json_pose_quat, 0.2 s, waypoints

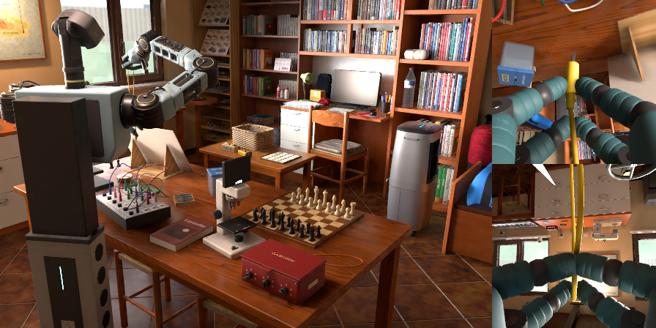R 557 10 1363, 61 62 -50, -71 70 0, 0, tips 19 -4 109, 19 7 109, -19 7 129, -19 -7 129. L 562 6 1078, 48 -42 -77, 70 71 6, 4, tips 19 8 130, 19 -13 131, -19 -5 130, -19 5 130. Base. Camera -1318 -753 1538, 94 13 -30, 14 -99 0
{"right": {"position": [0.557, 0.010, 1.363], "rotation": [0.462, -0.334, 0.799, 0.194], "gripper": 0.000, "thumb": [0.019, -0.004, 0.109], "index": [0.019, 0.007, 0.109], "middle": [-0.019, 0.007, 0.129], "ring": [-0.019, -0.007, 0.129]}, "left": {"position": [0.562, 0.006, 1.078], "rotation": [0.322, 0.367, 0.866, -0.103], "gripper": 0.004, "thumb": [0.019, 0.008, 0.130], "index": [0.019, -0.013, 0.131], "middle": [-0.019, -0.005, 0.130], "ring": [-0.019, 0.005, 0.130]}, "base": [0.000, 0.000, 0.000]}

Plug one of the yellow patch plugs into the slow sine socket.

{"right": {"position": [0.583, 0.025, 1.362], "rotation": [0.463, -0.331, 0.799, 0.192], "gripper": 0.001, "thumb": [0.019, 0.010, 0.097], "index": [0.019, -0.014, 0.088], "middle": [-0.019, 0.003, 0.128], "ring": [-0.019, -0.003, 0.128]}, "left": {"position": [0.500, 0.068, 1.109], "gripper": 0.000, "thumb": [0.019, -0.006, 0.123], "index": [0.019, 0.011, 0.119], "middle": [-0.019, 0.015, 0.118], "ring": [-0.019, -0.015, 0.118]}}
